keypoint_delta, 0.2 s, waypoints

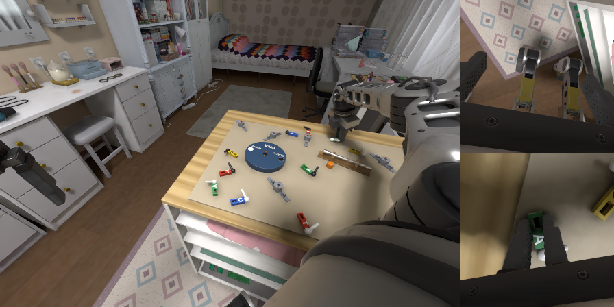R 456 419 575, 30 95 5, 16 0 -99, 14. L -308 214 114, 0 100 0, 82 0 57, 110. Base. Head -34 41. Camera 442, 0 66 75, 100 0 0

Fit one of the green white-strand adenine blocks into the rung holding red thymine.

R497477498497500497495500506 L500500500 B500500500 E501500
